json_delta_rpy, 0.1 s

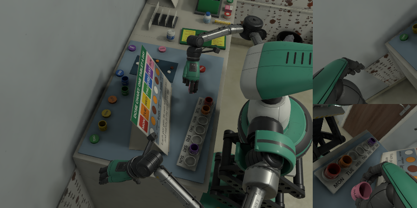R 371 -188 105, 0 -1 -100, -16 99 -1, 31, tips 16 24 124, 24 70 125, 6 69 125, -10 43 56, -22 42 51. L 532 380 213, 0 0 -100, -100 0 0, 96, tips 15 12 123, 21 -106 124, 4 -106 125, -13 -107 122, -28 -104 102. Base. Camera 335 755 1172, 13 -59 -79, -97 -25 2

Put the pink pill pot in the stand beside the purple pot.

{"right": {"position": {"x": -3.8, "y": 24.3, "z": 0.3}, "rotation": {"roll": 0.0, "pitch": 0.0, "yaw": 2.8}, "grip": 0.17}}
